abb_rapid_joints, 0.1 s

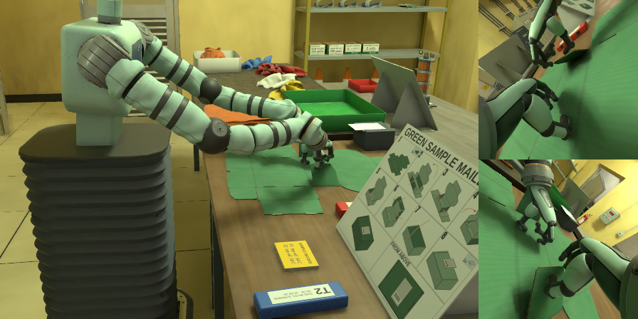R joints 56 15 -30 53 68 -51 -10, 650 -30 43, 14 15 -98, 69 69 21, 19, tips 14 18 90, 14 61 92, 5 36 63. L joints 54 18 -33 47 81 -47 -26, 643 68 5, 12 -17 -98, -66 72 -21, 20, tips 15 -16 90, 14 -61 91, 5 -36 62. Torso joints 253. Base. Camera 298 -1347 564, 6 93 -35, 100 -7 0
T_ROB_R: MoveAbsJ [56.2,14.6,-30.4,52.7,67.8,-51.2,-10.3], vmax, fine, tool0;
T_ROB_R: g_MoveTo 18.6;
T_ROB_R: Set_thumb [13.6,17.6,90.5];
T_ROB_R: Set_index [13.7,61.3,91.7];
T_ROB_R: Set_middle [5.0,36.5,62.9];
T_ROB_L: MoveAbsJ [54.3,18.0,-32.9,47.4,81.3,-47.4,-25.8], vmax, fine, tool0;
T_ROB_L: g_MoveTo 19.8;
T_ROB_L: Set_thumb [14.7,-16.1,89.6];
T_ROB_L: Set_index [14.0,-60.8,91.5];
T_ROB_L: Set_middle [5.3,-36.2,62.2];
Set_torso [253.5];
Set_base [0.0,0.0,0.0];

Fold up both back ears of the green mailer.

T_ROB_R: MoveAbsJ [56.9,12.1,-30.8,47.7,67.4,-47.5,-13.8], vmax, fine, tool0;
T_ROB_R: g_MoveTo 18.9;
T_ROB_R: Set_thumb [13.6,17.3,90.6];
T_ROB_R: Set_index [13.9,60.9,91.6];
T_ROB_R: Set_middle [5.0,36.6,62.6];
T_ROB_L: MoveAbsJ [53.5,17.5,-32.5,46.6,81.9,-46.2,-27.9], vmax, fine, tool0;
T_ROB_L: g_MoveTo 26.3;
T_ROB_L: Set_thumb [17.6,-8.2,89.5];
T_ROB_L: Set_index [13.9,-61.0,91.5];
T_ROB_L: Set_middle [4.9,-36.8,62.8];
Set_base [-0.1,0.0,0.0];
